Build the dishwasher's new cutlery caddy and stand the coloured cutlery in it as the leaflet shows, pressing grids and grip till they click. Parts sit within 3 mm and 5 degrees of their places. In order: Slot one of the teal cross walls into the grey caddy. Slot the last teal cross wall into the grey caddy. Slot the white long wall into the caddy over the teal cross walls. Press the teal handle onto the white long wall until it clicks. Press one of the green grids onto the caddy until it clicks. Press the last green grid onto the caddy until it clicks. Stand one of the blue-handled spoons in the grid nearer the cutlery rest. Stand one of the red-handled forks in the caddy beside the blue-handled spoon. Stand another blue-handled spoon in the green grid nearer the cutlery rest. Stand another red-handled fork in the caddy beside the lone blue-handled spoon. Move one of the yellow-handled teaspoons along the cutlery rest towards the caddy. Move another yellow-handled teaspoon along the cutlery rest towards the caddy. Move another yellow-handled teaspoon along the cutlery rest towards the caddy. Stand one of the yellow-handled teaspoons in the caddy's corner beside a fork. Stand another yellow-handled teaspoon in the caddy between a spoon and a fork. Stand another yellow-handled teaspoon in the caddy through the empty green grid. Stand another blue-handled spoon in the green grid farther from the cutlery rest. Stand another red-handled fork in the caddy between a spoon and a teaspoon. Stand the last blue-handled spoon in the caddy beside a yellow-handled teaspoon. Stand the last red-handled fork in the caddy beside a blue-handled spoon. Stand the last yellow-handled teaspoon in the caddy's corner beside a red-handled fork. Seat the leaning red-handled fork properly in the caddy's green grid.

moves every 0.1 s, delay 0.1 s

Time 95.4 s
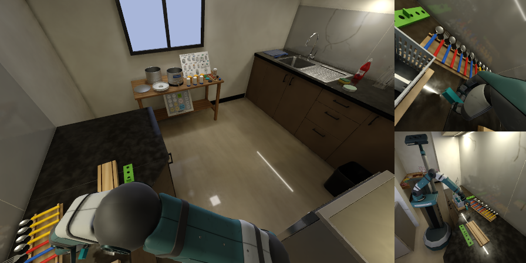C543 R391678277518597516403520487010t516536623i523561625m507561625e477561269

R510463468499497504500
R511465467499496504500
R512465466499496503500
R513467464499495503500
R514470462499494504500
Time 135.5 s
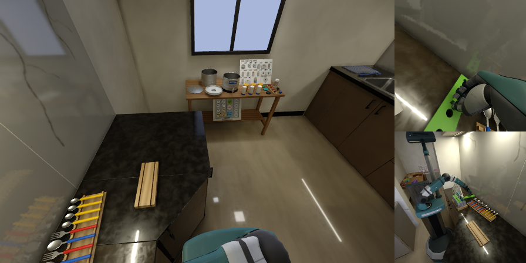C543 R377687203514598486401513493002t515539624i524556625m506556626e467581238

hold
hold
hold
R501487503501499500500
R502475508503497499500
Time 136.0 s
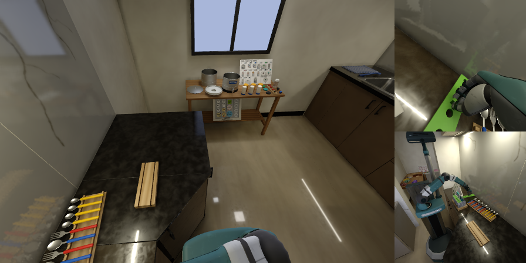C543 R377684204515598487401514492002t515539624i524556625m506556626e468579239

R504469518506493498500
R506470528509489497500
R507473535510487496500
R508475537510487495500
R510474538510486494500
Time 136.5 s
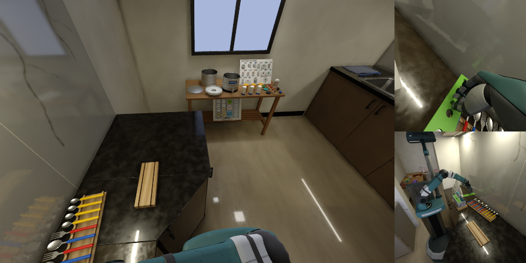C543 R381668220521598506405522476002t515539624i524556625m506556626e472569246

R512472538510486494500
R512469538509486494500
R512467537508487494500
R512466536507487494500
R513465536506487494500
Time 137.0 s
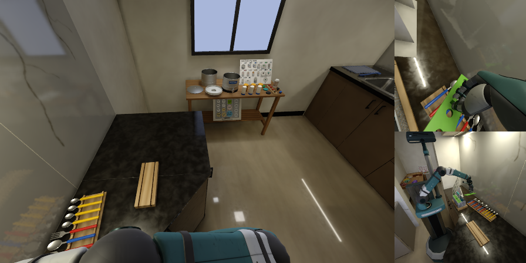C543 R388651240526593527417536457002t515539624i524556625m506556626e478560253

R513465536506488493500
R513465536505488493500i498489496m500488494
R512466537505488493500
R512466537504488493500
R513466538503487493500
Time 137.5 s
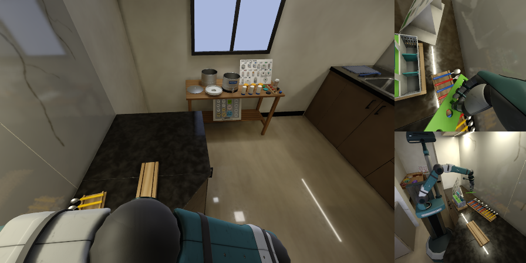C543 R396630262529586543436550442002t515539624i524556625m507556626e484554260

R513467538503487493500
R513468539502487492500
R513467539501488492500
R512468537501488493500
R512470535500489493500
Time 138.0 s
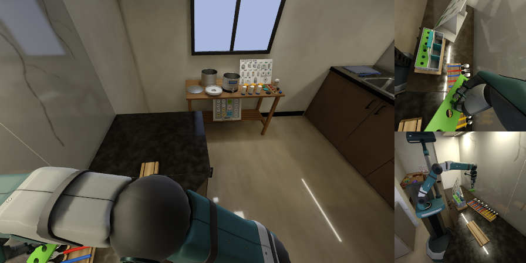C543 R403612283527581552458559431002t515539624i524556625m507556626e486552267

R511474530500491494500
R508480523499493495500
R504488512500496497500
R501496504500499499500
hold
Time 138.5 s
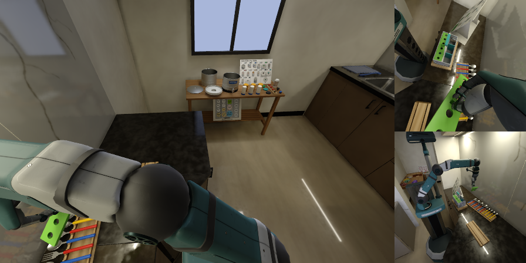C543 R406605291527579554468561427002t515539624i524556625m507556626e485553271

hold
B498500500
B492500499
B484500498
B476500497
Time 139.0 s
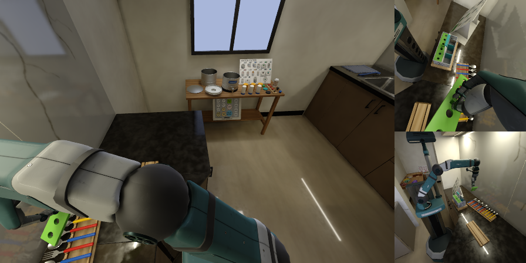C544 R406605291527579554468561427002t515539624i524556625m507556626e485553271

B467500496
Rt501519493 B460500495
B453500494
B447500492
B442501492
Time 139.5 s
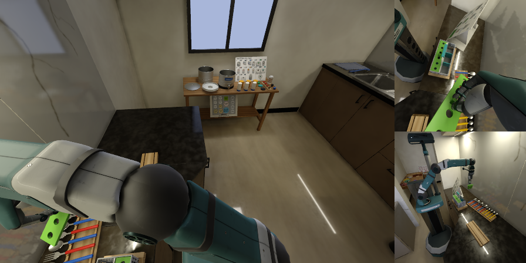C544 R406605291527579554468561427002t515538625i524556625m507556626e485553271

B438501492
B434501493
B432500492
B432501492
B431501491
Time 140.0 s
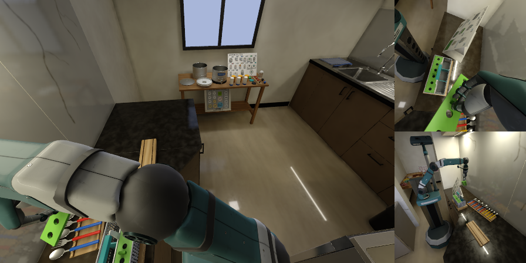C543 R406605291527579554468561427002t515538625i524556625m507556626e485553275

B432501492
B434500493
B438500493
B442500492
B446500492
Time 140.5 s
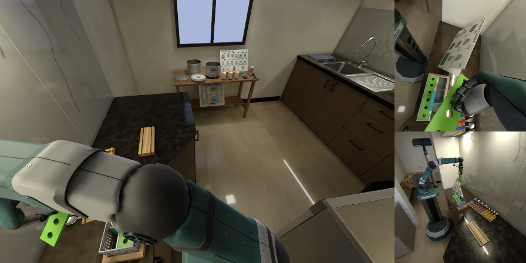C543 R406605291527579554468561427002t515538625i524556625m507556626e485553271

B452500493
B459500494
B466500496
B474500496
B482500497
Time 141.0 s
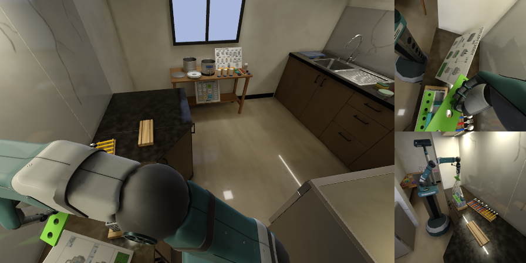C543 R406605291527579554468561427002t515538625i524556625m507556626e485553271

B491500499
hold
hold
Rt502519493m499487493
hold
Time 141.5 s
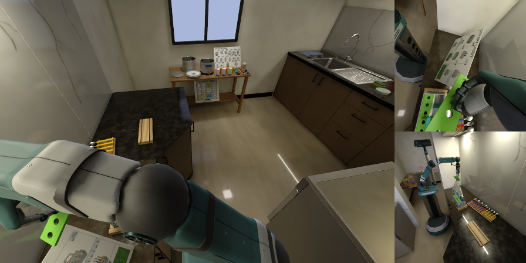C544 R406605291527579554468561427002t515538625i524556625m507556626e485553271

hold
hold
R506509507500497498500
R512520514499493497500
R515527523498490495500
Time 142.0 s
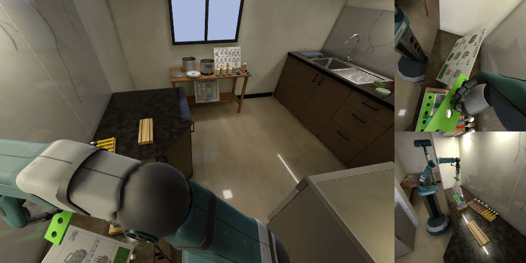C543 R409611295526579555475561425002t516538625i524556625m509555625e486552272

R516531529497488493500
R512536531496487493500
R508538532496488494500
R501539531495488495500
R492538529495488495500
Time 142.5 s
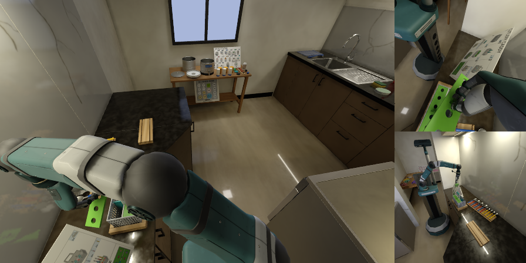C543 R413631313523581555501556417002t516538625i524556625m509555625e482558280

R483534526495487495500
R478529522494486495500
R483527517495487496500
R490526513496490498500
R499520507498495499500
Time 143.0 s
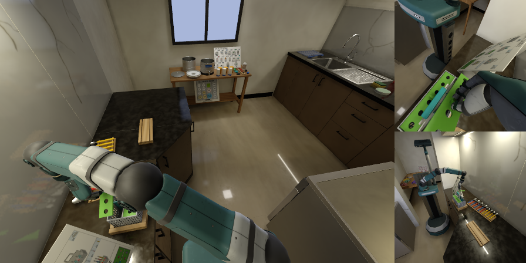C544 R405646323517584551523547415002t516538625i524556625m509555625e469580289

R504515502
R504507500
hold
R500499500
hold
hold
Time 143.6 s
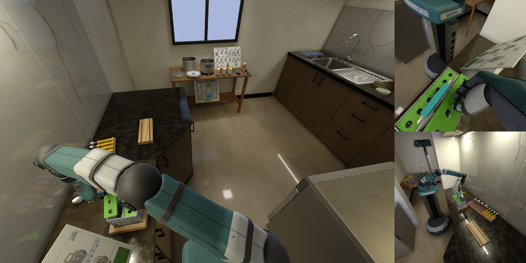C543 R406650324517584551523547415002t516538625i524556625m509555625e469580290

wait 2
R502502501500500501500
R504505502
R505506502500500501500
R504505502500500501500
R502505501
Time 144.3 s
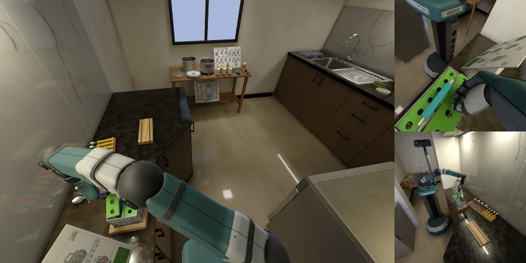C543 R407653325516585551523547415002t516538625i524556625m509555625e470578290

R501506500500501501500
R501506499
R501505499t502520493i498491497m496487493
R500503499500501500500
R499501500501502500500
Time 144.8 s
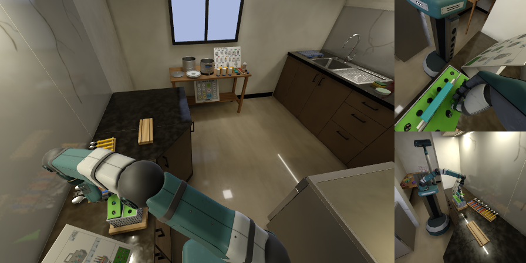C543 R408656325516584551521548415003t516538625i524556625m506555625e470578290

R499500500
R500500500500501500500
R501503500
R501505500
R501504500
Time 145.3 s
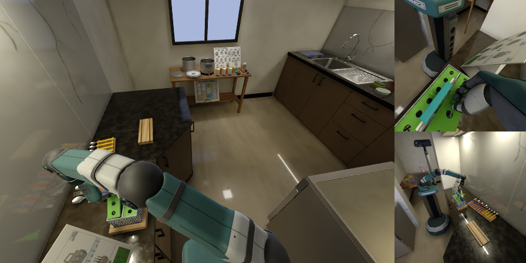C543 R408657325517584552520548415003t515538625i524555625m504555625e470578290

hold
hold
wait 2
R501502499501503499500
R502504498501505498500
R501505499
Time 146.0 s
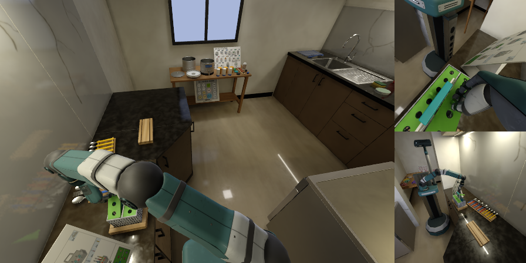C543 R408658324519584551518549414003t515537625i524555625m504555625e469579290

R500505500
R501506501
R502507502500501501500
R502508503501501502500
R502508503t503522492m501489494
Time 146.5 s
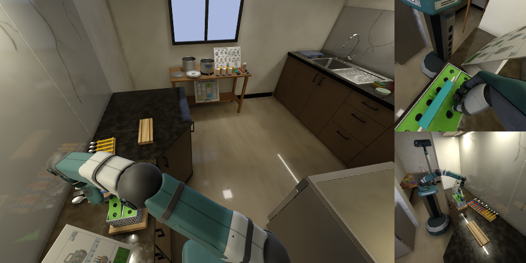C544 R409662325520583551516549414003t514536625i524554625m504554625e469580291

R501509502501500502500
R501510502
R502509501500499502500
R501507500
R501506500500500501500
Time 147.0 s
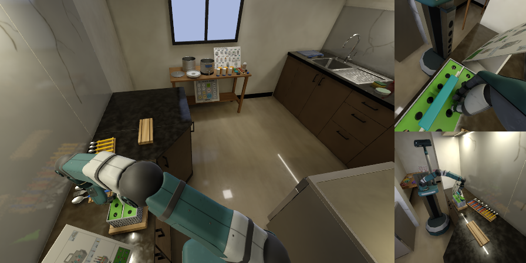C544 R409667327517584552515550415003t514535626i524552625m507554625e470580291

R501507500500500501500t504524491i498495498m499491495
R502507499501500502500
R502506499
R501505499i500497498m499491496
R500503499500500500500
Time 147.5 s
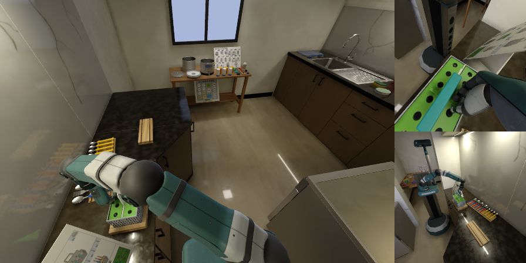C543 R409669327515583553514551415005t515533626i522551624m507554623e470580292

hold
hold
hold
R500499498
R500497498t503527490m499492497
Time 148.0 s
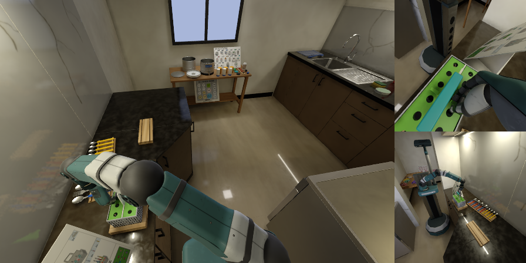C543 R409669327515584553515551415005t515533626i523551623m507554623e470579292

R499498497
R498499497500500500500
R499501497
R499503497
R500504497
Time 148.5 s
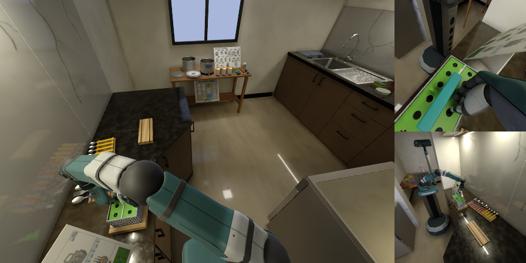C544 R409669327515584553515551415005t515534626i523552623m507554624e470580291

Ri499498500
R499502497
hold
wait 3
R499503497t504538482i499494497m498488495
R499505497t506545476i498490495m498485492
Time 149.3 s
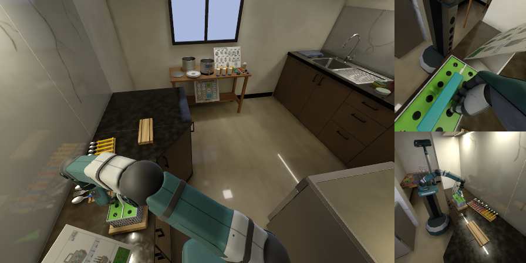C544 R409670327515584553515551415005t515533626i523551624m507554624e469580292

R499506497t506546475m499484492
R498507497t506545477i498492497
R499508497i498493497
R498510497i498489494m500483492
hold
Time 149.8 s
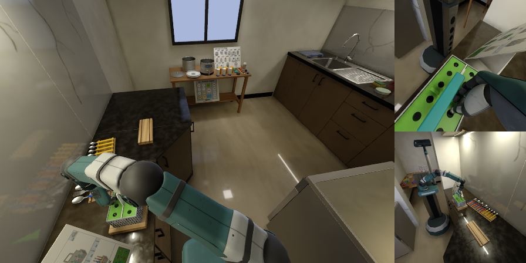C543 R409671327514584553515551415005t513532626i522549623m504554623e469581292

hold
Ri496492496
hold
hold
R499504497
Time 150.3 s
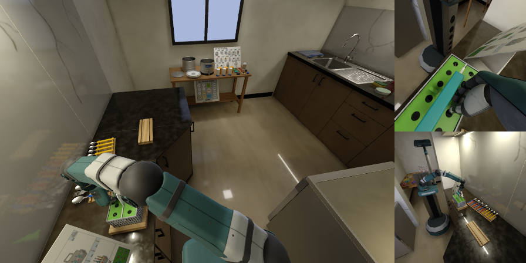C543 R408671327514584553515551415004t516531626i524548622m507552623e469581292

R499500497t503537485i497493497m498489495
R500500497t501513497i499498499m499496498
Rt500498500i500500499m501500499
Rt502496500i501503500m502502499
Rt501495500i501505500m501505500
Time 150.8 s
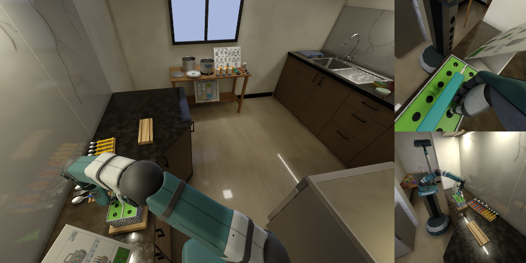C544 R409671327515584553515551415007t515529627i523549622m506552623e470580291

Rt500499499i501509502m500507502
Rt500503498i501508502m500508503
Rt500506498i500507502m500509503
R499499499t500507498m500510503
R496488498t500507498m500510503
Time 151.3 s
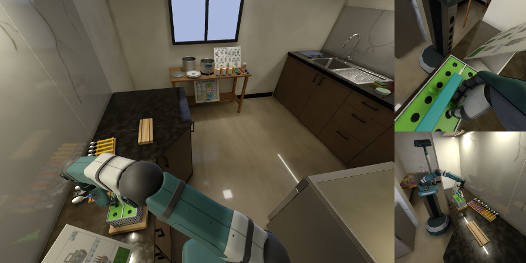C544 R409670327515584553515551415016t515527625i524559625m506557624e469580291

R492477500t499501498i500507500m500515502
R489474516501504502500t499496499i500508500m500507500
R490479533502508504500t500494500m500502499
R494490546503512505500t500495501
R498499551504514506500i500501501
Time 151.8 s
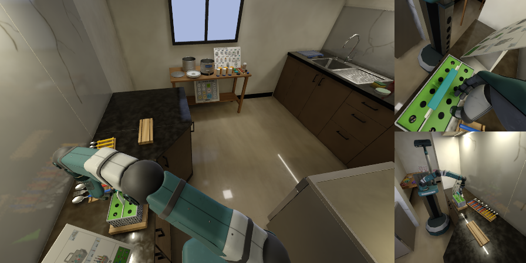C543 R404660339517583554503554416027t515527624i524568625m506569625e470585297

R504504552505514507500m500499500
R509507551505514508500
R517507549505514508500
R524507547505513508500
R531507542505512508500
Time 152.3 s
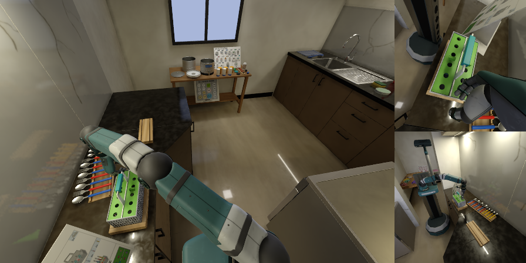C544 R410662365521580556476560423028t515525624i524568626m506568625e476588309

R536508537505511507500
R540508533505511506500
R543509531505510506500
R543510529504510505500
R544510529504511504500
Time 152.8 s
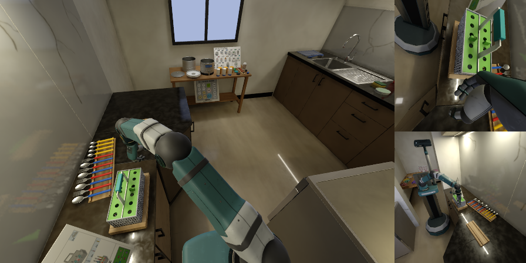C543 R432667384523577559454562437028t515525624i524568626m506568625e489575316

R543511529503511503500
R543512529502510502500
R543513529502511502500
R543513529502511502500
R544512530501511501500
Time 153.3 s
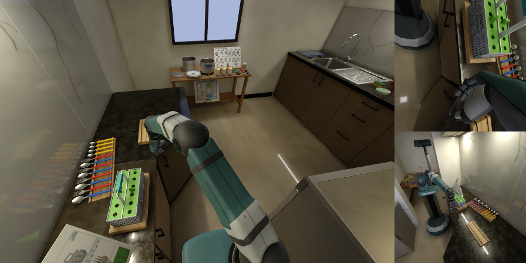C543 R458675401533576556438562453028t515525624i524568626m506568625e499574323

R544511529500511500500
R543510528499511500500
R541509527499511500500
R536508523499509500500
R528506518498507499500
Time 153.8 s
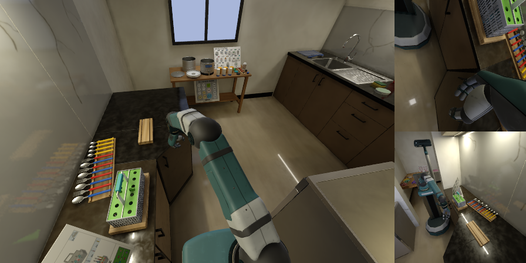C543 R479680415543576548430562465028t515525624i524568626m506568625e509581332

R516503510499504500500
hold
hold
R500499500
hold
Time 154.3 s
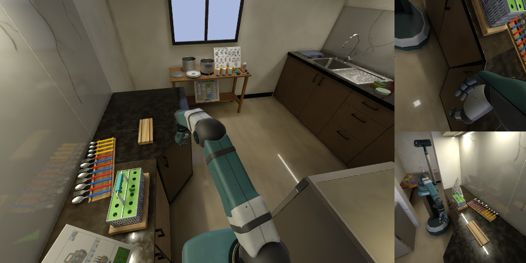C543 R485681418546577545428562467028t515525624i524568626m506568625e510583334

B504500500
B512500501
B521500502
B529500503
B537500504
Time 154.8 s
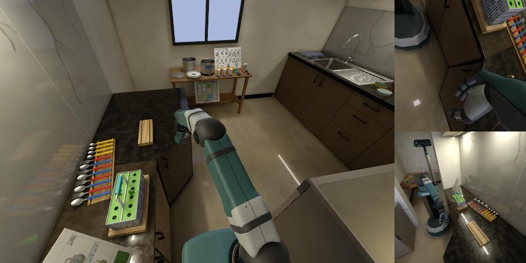C543 R485681418545577545428562467028t515525624i524568626m506568625e510582336

B544500505
B551500505
B556500505
B561500506
B565501507
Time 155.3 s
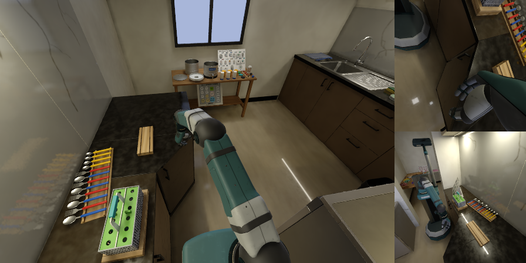C543 R485681418545577545428562467028t515525624i524568626m506568625e510582337

B568501507
B569500505
B569500504
B568500507
B567501507
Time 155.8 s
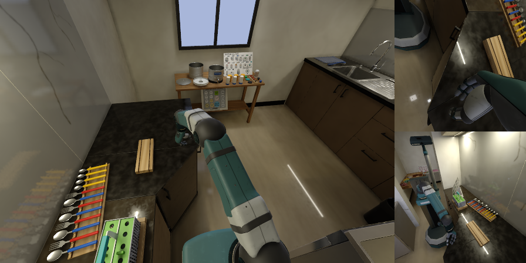C543 R485681418545577545428562467028t515525624i524568626m506568625e510583338

B564501506
B560500504
B555500503
B549500505
B543500505
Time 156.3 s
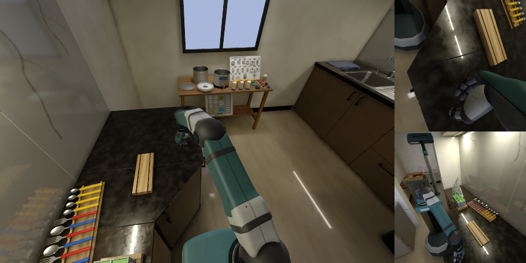C544 R485681418545577545428562467028t515525624i524568626m506568625e510583334

B536500504
B528500503
B520500502
B511500501
B503500501
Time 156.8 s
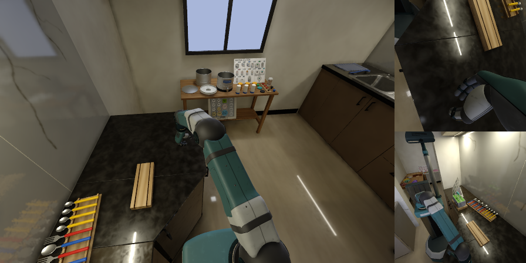C544 R485681418546577545428562467028t515525624i524568626m506568625e510583334

B500500505
B500500512
B500500520
B500500527
R499499499 B501500534
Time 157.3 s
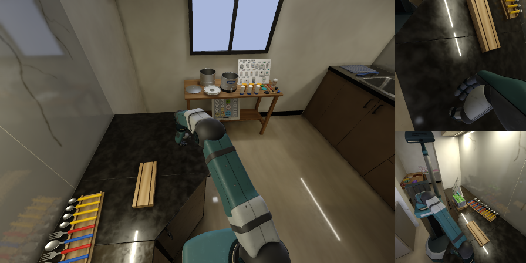C544 R485681418545577545428562467028t515525624i524568626m506568625e509583333

B501500540
B500500547
B500500553
R499500499 B501500559
B502500563
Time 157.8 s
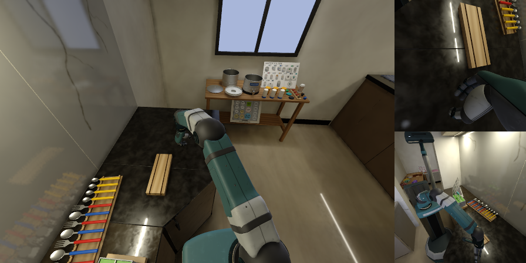C543 R485681418545577545428562467028t515525624i524568626m506568625e508583333

R500500500 B501500567
B501500571
R500499499 B501500576
B501500578
B501500579
